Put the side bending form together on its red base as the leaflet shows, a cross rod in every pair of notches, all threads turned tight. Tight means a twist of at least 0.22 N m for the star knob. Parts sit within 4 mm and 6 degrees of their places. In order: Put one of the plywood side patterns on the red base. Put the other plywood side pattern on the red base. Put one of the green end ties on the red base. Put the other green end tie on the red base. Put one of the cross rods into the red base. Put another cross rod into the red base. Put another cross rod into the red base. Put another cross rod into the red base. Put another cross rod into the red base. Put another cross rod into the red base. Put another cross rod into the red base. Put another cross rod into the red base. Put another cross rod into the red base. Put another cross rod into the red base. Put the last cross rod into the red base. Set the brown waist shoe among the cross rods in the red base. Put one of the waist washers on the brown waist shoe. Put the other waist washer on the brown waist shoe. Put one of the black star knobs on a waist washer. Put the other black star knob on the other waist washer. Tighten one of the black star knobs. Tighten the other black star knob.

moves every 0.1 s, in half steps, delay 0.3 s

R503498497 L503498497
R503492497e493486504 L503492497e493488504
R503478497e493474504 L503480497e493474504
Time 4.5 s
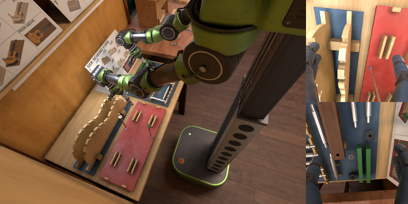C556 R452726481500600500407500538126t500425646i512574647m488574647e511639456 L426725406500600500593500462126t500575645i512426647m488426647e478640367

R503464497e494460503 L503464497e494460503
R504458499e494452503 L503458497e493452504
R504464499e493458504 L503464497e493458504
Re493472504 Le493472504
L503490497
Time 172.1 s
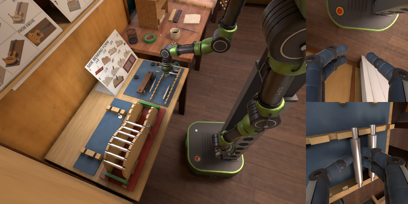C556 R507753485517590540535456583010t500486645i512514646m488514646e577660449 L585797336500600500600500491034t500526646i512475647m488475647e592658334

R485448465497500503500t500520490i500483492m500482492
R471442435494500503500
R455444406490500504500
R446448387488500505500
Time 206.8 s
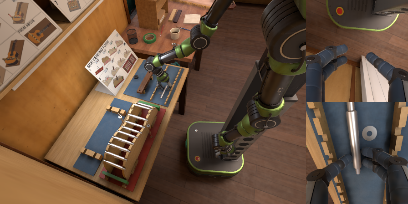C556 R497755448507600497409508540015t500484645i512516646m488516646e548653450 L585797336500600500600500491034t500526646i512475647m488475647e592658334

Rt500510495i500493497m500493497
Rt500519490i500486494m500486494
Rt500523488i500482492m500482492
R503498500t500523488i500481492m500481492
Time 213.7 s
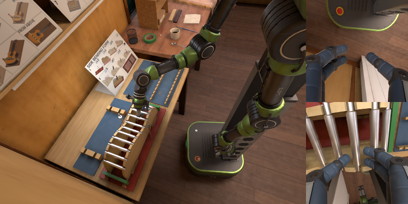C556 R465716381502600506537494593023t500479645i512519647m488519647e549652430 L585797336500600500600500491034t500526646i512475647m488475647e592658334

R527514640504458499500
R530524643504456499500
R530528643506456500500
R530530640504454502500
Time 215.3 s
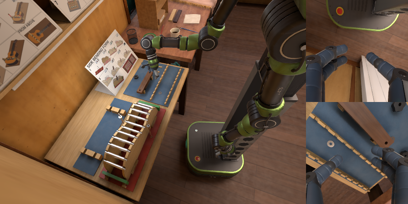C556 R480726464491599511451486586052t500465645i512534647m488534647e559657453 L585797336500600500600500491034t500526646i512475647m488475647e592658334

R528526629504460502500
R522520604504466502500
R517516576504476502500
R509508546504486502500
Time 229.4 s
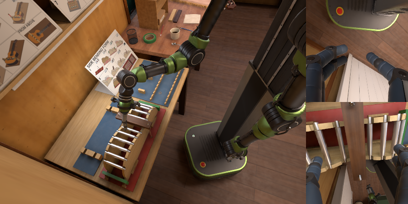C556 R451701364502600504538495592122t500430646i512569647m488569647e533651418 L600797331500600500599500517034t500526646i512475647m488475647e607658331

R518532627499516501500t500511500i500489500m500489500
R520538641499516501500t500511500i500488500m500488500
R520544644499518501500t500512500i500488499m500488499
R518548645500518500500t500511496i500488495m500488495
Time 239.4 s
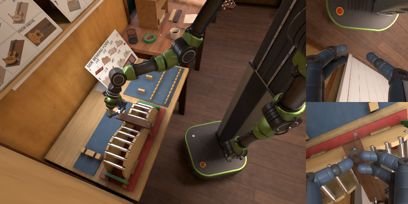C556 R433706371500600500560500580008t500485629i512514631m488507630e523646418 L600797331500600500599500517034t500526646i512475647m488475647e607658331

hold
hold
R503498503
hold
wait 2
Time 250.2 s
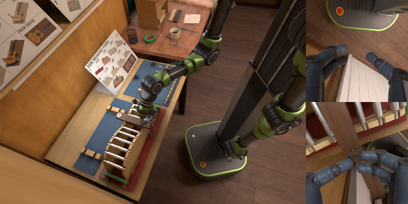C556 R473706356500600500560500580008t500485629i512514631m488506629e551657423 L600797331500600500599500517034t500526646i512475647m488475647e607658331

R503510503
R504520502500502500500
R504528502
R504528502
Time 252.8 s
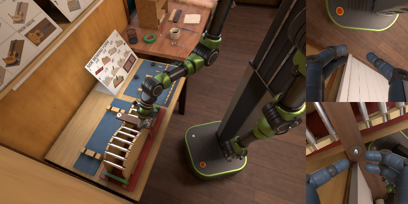C556 R473705355500600500561501579024t500479629i512520630m488520630e552657423 L600797331500600500599500517034t500526646i512475647m488475647e607658331

hold
hold
hold
Rt500500501i500500501m500501501
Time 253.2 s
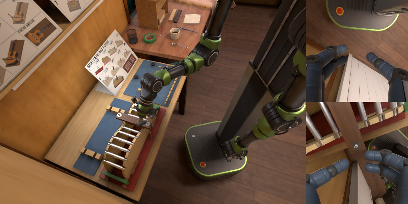C556 R474700355500600500561500579024t500479629i512520630m488520630e551657423 L600797331500600500599500517034t500526646i512475647m488475647e607658331

Rt500493507i500506507m500506507
Rt500477516i500522515m500523515
Rt500458517i500541517m500542517
Rt500457510i500546509m500546509
Ri500533502m500533502
Rt500484498i500517498m500517498
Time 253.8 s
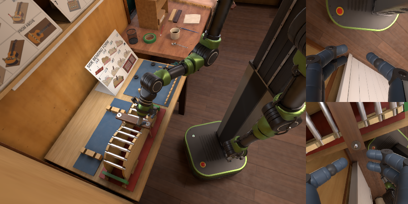C556 R474700355500600500561500579049t500466640i512532641m488532641e551657423 L600797331500600500599500517034t500526646i512475647m488475647e607658331

Rt500492499
hold
R501500504t500503500i500496500m500496500
R498502515500504500500t500512500i500488500m500488500
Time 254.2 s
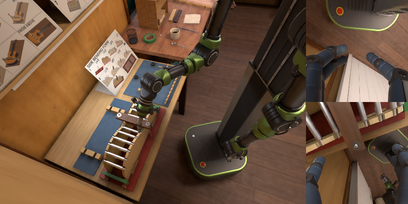C556 R474700355500600500561500579126t500428646i512573647m488573647e551657423 L600797331500600500599500517034t500526646i512475647m488475647e607658331

R493506534500508500500
R484512569500516500500t500510499i500489499m500490499
R477518599500522500500t500510499i500489499m500490499
R470522625500528500500t500510500i500489500m500489500
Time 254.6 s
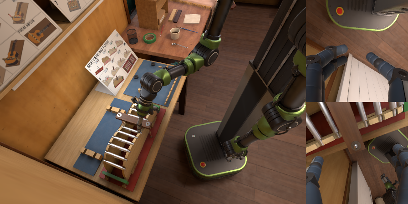C556 R473700356500600500562500579116t500433647i512566647m488566647e551657423 L600797331500600500599500517034t500526646i512475647m488475647e607658331

R468526637501532501500t500511500i500488500m500488500
R466532644501534501500t500511500i500487500m500487500
R466538644501534501500t500511500i500488500m500488500
R467546643500534500500t500511500i500488500m500488500
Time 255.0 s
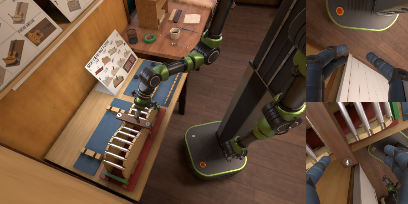C556 R469703371500600500571500571091t500445646i512553646m488554647e555659429 L600797331500600500599500517034t500526646i512475647m488475647e607658331

R468550640500534500500t500511500i500488500m500488500
R468552640503534500500t500512500i500488500m500488500
R466552639503534500500t500511500i500495500m500495500
R466554639501534501500t500505500i500495500m500495500
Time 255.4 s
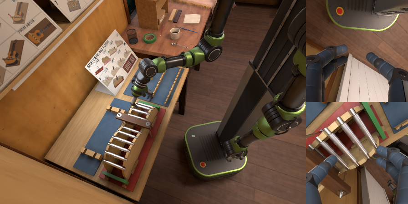C556 R463709394500600499582500557065t500457646i512539647m488540647e559659434 L600797331500600500599500517034t500526646i512475647m488475647e607658331

R466554639501534501500i500499500m500498500
R466554639501532501500t500504498i500495499m500495499
R466552639501532501500t500502499i500499500m500499500
R466552639501532501500t500506499i500497500m500497500
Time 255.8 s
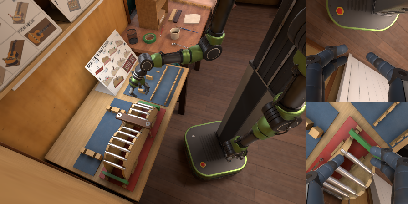C556 R458718415500600499592500540046t500468646i512531647m488531647e559660436 L600797331500600500599500517034t500526646i512475647m488475647e607658331

R466552639501534501500t500500501i500501501m500500501
R465552640503534500500
R466552639503534500500i500501500
R466552639501532501500
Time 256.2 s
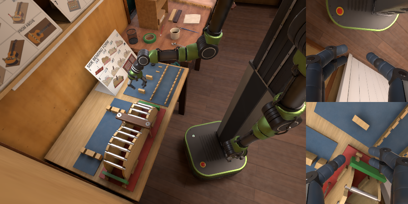C556 R452726437500600499597500523039t500472645i512528646m488529646e554659439 L600797331500600500599500517034t500526646i512475647m488475647e607658331

R466552639501532501500t500499500
R468552634501532501500
R470548627501530501500
R477540602503524500500
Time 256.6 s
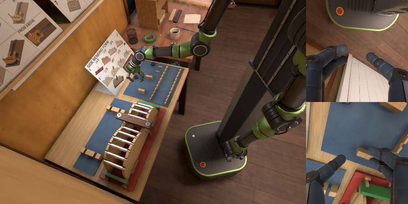C556 R446735459500600499600500505041t500471646i512529647m488529647e544656444 L600797331500600500599500517034t500526646i512475647m488475647e607658331

R484530571503518500500
R492518539
hold
R503502506
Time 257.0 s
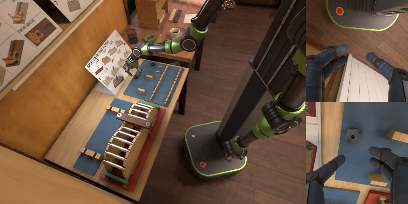C556 R441743478500600499599500490042t500470646i512529647m488529647e533652451 L600797331500600500599500517034t500526646i512475647m488475647e607658331

hold
hold
hold
hold
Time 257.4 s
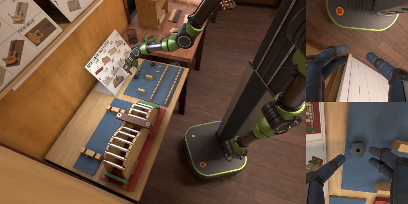C556 R441745482500600500599500487042t500470646i512529647m488529647e531651452 L600797331500600500599500517034t500526646i512475647m488475647e607658331

hold
R500498497
hold
hold
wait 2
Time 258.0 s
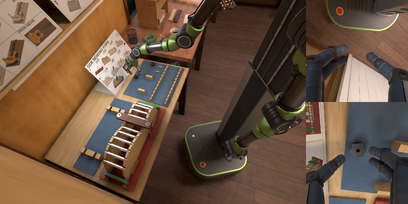C556 R441745482500600500599500487042t500470646i512529647m488529647e531651452 L600797331500600500599500517034t500526646i512475647m488475647e607658331

R501508499499500501500
R500520500
R500534500
R500542500
R501542499
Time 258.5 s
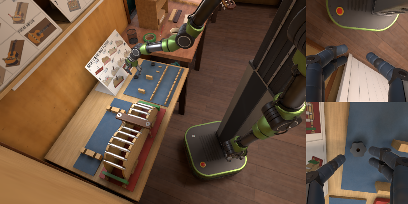C556 R441745481500600500599500487042t500470646i512529647m488529647e530650452 L600797331500600500599500517034t500526646i512475647m488475647e607658331

R503534500
R503520500
hold
R501502499500500500500
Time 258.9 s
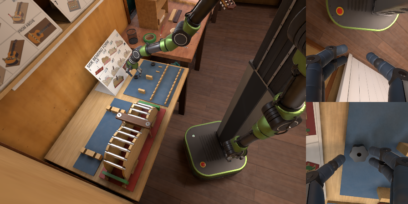C556 R440752481500600500599500487042t500470646i512529647m488529647e524646455 L600797331500600500599500517034t500526646i512475647m488475647e607658331

hold
hold
hold
Rt500505500i500496500m500495500
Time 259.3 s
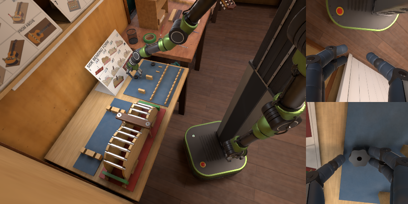C556 R440754482500600500599500487042t500470646i512529647m488529647e522645456 L600797331500600500599500517034t500526646i512475647m488475647e607658331

Ri500495500m500494500
Rt500505500m500494500
Rt500505500i500495500m500494500
Rt500505500i500495500
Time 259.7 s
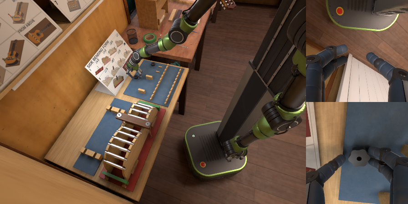C556 R440754481500600500599500487038t500472646i512528647m488527647e522645456 L600797331500600500599500517034t500526646i512475647m488475647e607658331

Rt500505498i500497499m500495498
R503498500t500513495i500491497m500489496
Rt500519492i500486495m500485494
R503496500t500516494i500487496m500487496
R501484499t500516495i500486496m500486496
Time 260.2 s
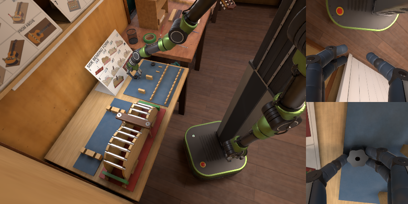C556 R440754481500600500599500487029t500476646i512524647m488522647e522645456 L600797331500600500599500517034t500526646i512475647m488475647e607658331

R503470494500498500500t500516494i500485495
R508456474500488500500t500517494m500486495
R515444446500478500500
R524442413500466500500
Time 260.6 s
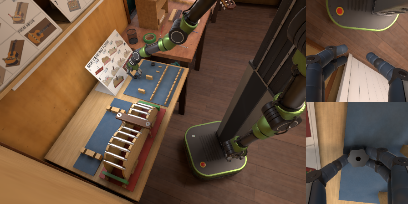C556 R440753482500600499599500487027t500478644i512523646m488521646e524646455 L600797331500600500599500517034t500526646i512475647m488475647e607658331

R529442392500456500500
R533444381500450500500
R533444376500448500500
R533446376499448501500
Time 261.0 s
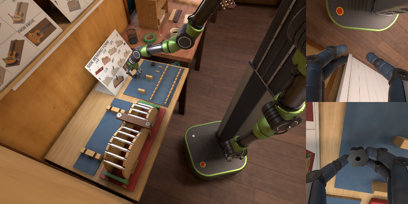C556 R442745473500600500600500499027t500478644i512523646m488521646e536653448 L600797331500600500599500517034t500526646i512475647m488475647e607658331

R533446376497448500500
R533448376497448500500
R533446376499448499500
R533446376500448500500
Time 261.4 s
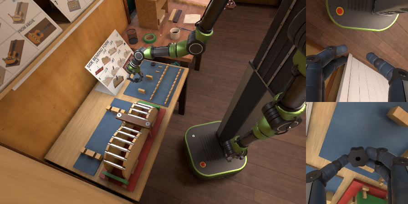C556 R447737454500600500596500527027t500478644i512523646m488521646e547657442 L600797331500600500599500517034t500526646i512475647m488475647e607658331

R533446376500448500500t500516495m500487496
R535448374499448499500
R532448374497448500500
R532448374497448500500
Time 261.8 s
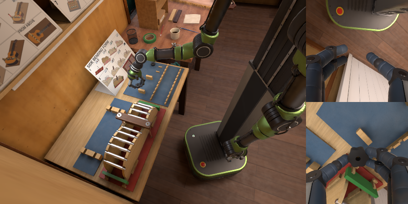C556 R452728434500600500585500553027t500478644i512523646m488521646e553659438 L600797331500600500599500517034t500526646i512475647m488475647e607658331

R533448376499448499500
R533448376499448499500
R533448376499448499500
R533450376499448499500
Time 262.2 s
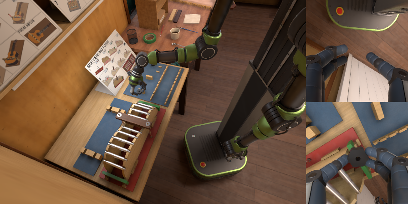C556 R457720414500600500567500574027t500478645i512523646m488521646e555659436 L600797331500600500599500517034t500526646i512475647m488475647e607658331

R533452376499448499500
R533454376497448500500
R533456376497448500500
R532456377497448500500
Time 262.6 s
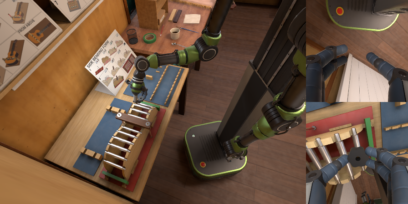C556 R462713395500600501543499590027t500478645i512523646m488521646e552658433 L600797331500600500599500517034t500526646i512475647m488475647e607658331

R532456377499448499500
R531460380499450499500t500515495i500486496m500488496
R531466388500452500500
R526476409500462500500
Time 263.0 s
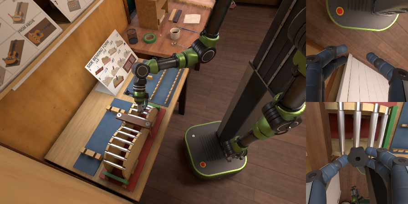C556 R467706375500600500516500599027t500478645i512523646m488521646e547657427 L600797331500600500599500517034t500526646i512475647m488475647e607658331

R520484433500472500500
R513490461499484499500
hold
hold
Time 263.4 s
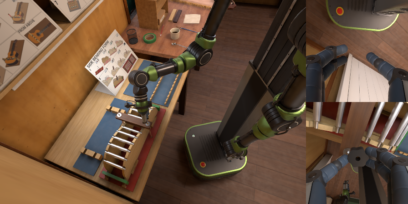C556 R471701358500600501491499600027t500478645i512523646m488521646e542654420 L600797331500600500599500517034t500526646i512475647m488475647e607658331

hold
hold
hold
hold
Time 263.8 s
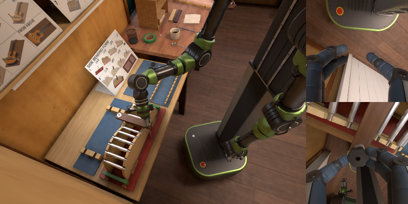C556 R472700354501600500486500599027t500478645i512523646m488521646e541654419 L600797331500600500599500517034t500526646i512475647m488475647e607658331

R501498504
hold
hold
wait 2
R503506503501500504500
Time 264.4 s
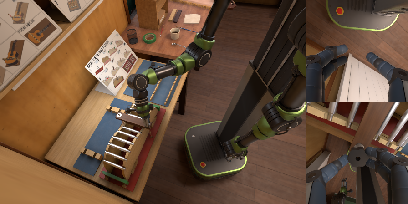C556 R472700355501600500486500599027t500478645i512523646m488521646e541654419 L600797331500600500599500517034t500526646i512475647m488475647e607658331

R504512504503500506500
R504518504504500507500
R504522504
R503524503501500504500
R504522502
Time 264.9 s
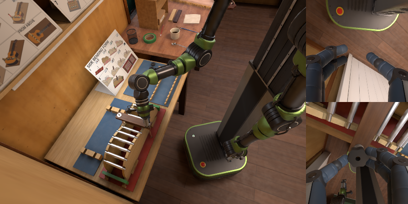C556 R472702355499600501486499599027t500478645i512523646m488521646e542654419 L600797331500600500599500517034t500526646i512475647m488475647e607658331

R504520502
R503516500500504500500
R501512501500530500500
R500506500500560500500
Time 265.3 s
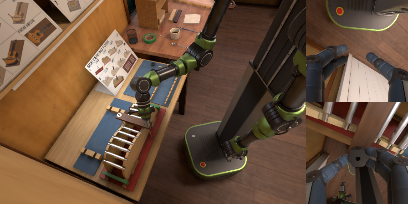C556 R473705355497600502486498599027t500478645i512523646m488521646e543655420 L600797331500600500599500517034t500526646i512475647m488475647e607658331

R500506500500586500500
R500506500500598500500i500485495
R500506500499602501500
R500504500499598501500t500511497i500489497m500491498
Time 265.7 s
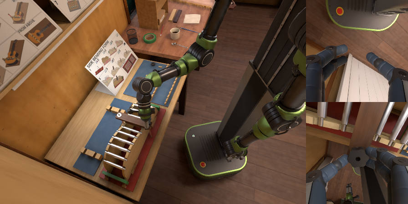C556 R472706355498600503511497599027t500478645i512523646m488521646e546655421 L600797331500600500599500517034t500526646i512475647m488475647e607658331

R501504501499576501500t500504499i500496499m500497499
R501504501499548501500t500499500i500501500m500501500
R501504501500526500500t500498500i500502500m500502500
Rt500497500i500503500m500503500
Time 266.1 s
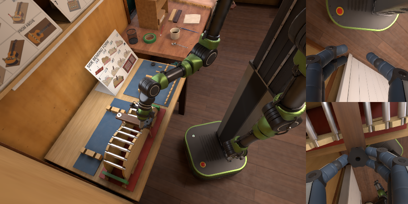C556 R472706355499600503558498581027t500477645i512523646m488521646e550657421 L600797331500600500599500517034t500526646i512475647m488475647e607658331

R501502501t500497500i500504500m500504500
Ri500503500m500503500
Ri500501500m500504500
Rt500499500
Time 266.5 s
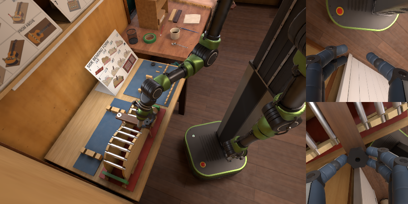C556 R472707355500600503567497574034t500474645i512526646m488524646e550657421 L600797331500600500599500517034t500526646i512475647m488475647e607658331

R503496500t500499500i500500501
R503484500t500498500
R503470503i500501500m500502500
R502454511t500498500
R503448527
